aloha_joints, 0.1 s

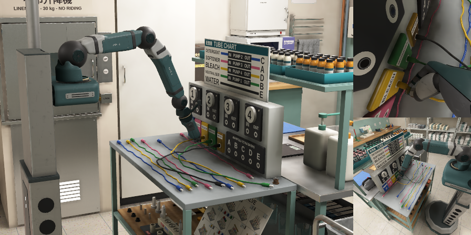R joints -11 75 80 1 122, 693 150 53, 51 62 -59, 0 -69 -73, 0, tips 14 40 123, 16 57 125, 7 45 64. Torso joints 880. Camera -388 -2023 707, 40 89 -22, 91 -41 0
[-0.200, 1.301, 1.392, 0.021, 2.138, 0.00, 0.014, 0.040, 0.123, 0.016, 0.057, 0.125, 0.007, 0.045, 0.064, 0.880]

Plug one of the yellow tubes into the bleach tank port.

[-0.199, 1.300, 1.396, 0.017, 2.136, 0.00, 0.017, 0.053, 0.116, 0.019, 0.040, 0.117, 0.007, 0.044, 0.067, 0.880]
